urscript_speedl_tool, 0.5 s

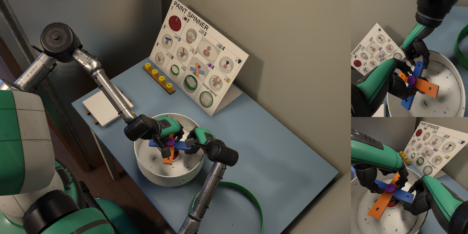R 50 979 499, -47 88 4, 8 -1 100, 14, tips 15 26 124, 15 65 125, 7 45 63, -10 43 56, -22 42 50. L -10 955 503, 0 100 2, -76 1 -65, 38, tips 15 -21 124, 24 -73 126, 7 -73 125, -10 -40 66, -21 -39 60. Base. Camera 1096, 1 85 53, 100 -1 0

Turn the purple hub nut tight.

speedl(in_tool([0.000, 0.000, 0.000, 0.00, 0.00, 0.00]), a=5) # right
rq_move(253) # right
set_thumb([0.000, 0.000, 0.000]) # right
set_index([0.000, 0.000, 0.000]) # right
set_middle([0.000, 0.000, 0.000]) # right
set_ring([0.000, 0.000, 0.000]) # right
set_little([0.000, 0.000, 0.000]) # right
speedl(in_tool([0.001, 0.000, 0.000, 0.00, 0.00, 0.02]), a=5) # left
rq_move(197) # left
set_thumb([0.000, -0.015, 0.000]) # left
set_index([0.000, 0.022, 0.000]) # left
set_middle([0.000, 0.018, 0.000]) # left
set_ring([0.000, 0.000, 0.000]) # left
set_little([0.000, 0.000, 0.000]) # left
set_base([0.000, 0.000, 0.000])
